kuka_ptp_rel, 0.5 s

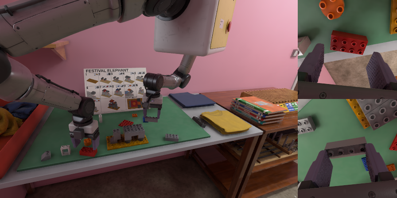R joints 18 16 -87 120 20 -104 -26, 157 17 125, -1 0 -100, 88 47 -1, 56. L joints 50 59 -110 113 41 -54 12, 286 307 68, 0 0 -100, -89 -46 0, 72. Torso joints 520. Base. Camera -194 586 486, 51 -77 -38, -83 -56 4

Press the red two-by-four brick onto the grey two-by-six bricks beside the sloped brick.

R: PTP_REL {A1 -8.42, A2 -6.96, A3 9.38, A4 -4.99, A5 -8.05, A6 -3.54, A7 23.60}
R: GRIP(47.0)
L: PTP_REL {A1 0.02, A2 0.07, A3 -0.02, A4 0.07, A5 -0.01, A6 -0.02, A7 0.00}
